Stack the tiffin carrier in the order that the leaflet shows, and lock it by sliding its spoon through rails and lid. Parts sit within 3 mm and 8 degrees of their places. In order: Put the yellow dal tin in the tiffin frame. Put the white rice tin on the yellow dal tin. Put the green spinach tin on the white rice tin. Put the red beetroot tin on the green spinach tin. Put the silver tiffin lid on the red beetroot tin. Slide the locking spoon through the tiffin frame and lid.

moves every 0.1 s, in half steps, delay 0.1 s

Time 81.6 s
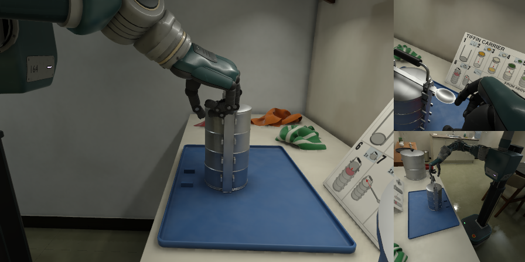C517 R503525362510592538599487505019t522519624i521572625m506533591r491535602l482533577e418483282

hold
R495494490
R491488478
R482470469
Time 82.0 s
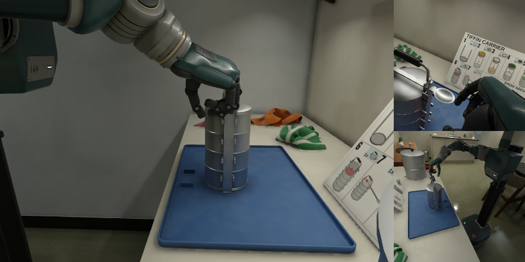C517 R503524361510592538599487505019t522519624i521572625m506533591r491535602l482533577e417483282

R472452465
R466442466
R464444468
R471454476
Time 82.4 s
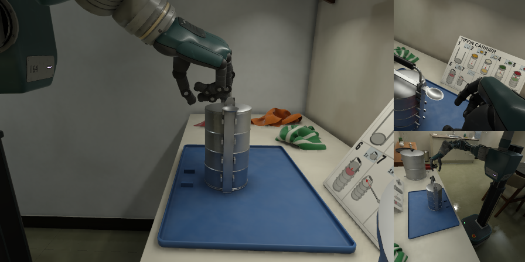C517 R498515354510592538599487505019t522519624i521572625m506533591r491535602l482533577e409481279

R481466483
R490484493
R496494498
hold
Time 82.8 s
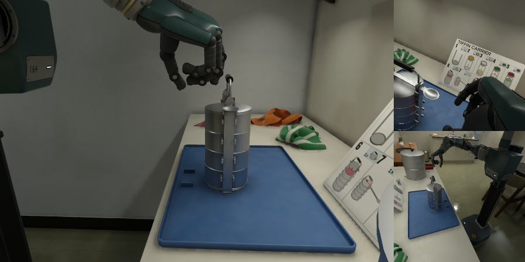C517 R495510351510592538599487505019t522519624i521572625m506533591r491535602l482533577e403480278

hold
hold
hold
hold
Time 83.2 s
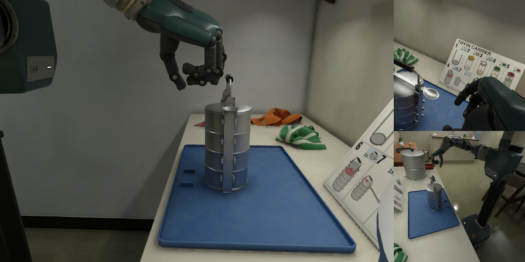C517 R495510351510592538599487505019t522519624i521572625m506533591r491535602l482533577e403480278

hold
hold
hold
hold
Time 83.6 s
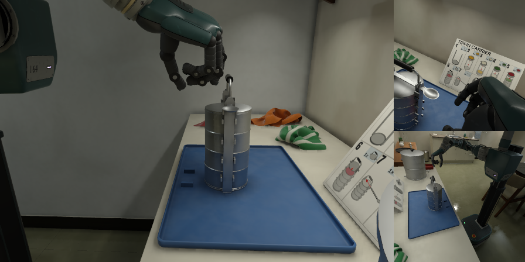C517 R495510350510592538599487505019t522519624i521572625m506533591r491535602l482533577e403480278

done
